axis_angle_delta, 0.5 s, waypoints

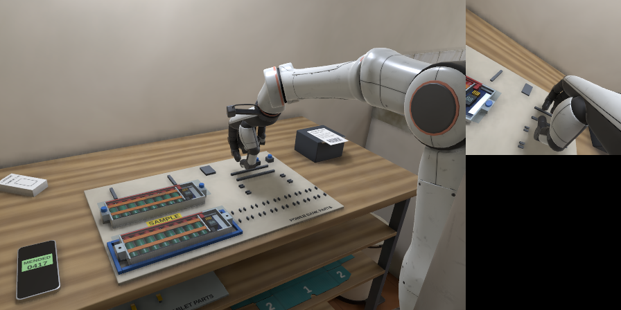R 649 124 882, -1 0 -100, 99 15 -1, 5, tips 24 48 155, 26 86 157, 9 62 106, -14 57 93, -31 55 84. Base. Camera -213 385 1360, 86 -23 -45, -24 -97 4

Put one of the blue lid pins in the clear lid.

position: 8.5 -8.0 -1.0; rotation: -0.38 -0.88 -0.30 0.7; gripper: 0.4; thumb: 0.0 0.0 0.0; index: 0.0 0.0 0.0; middle: 0.0 0.0 0.0; ring: 0.0 0.0 0.0; little: 0.0 0.0 -0.1
base: 0.0 0.0 0.0
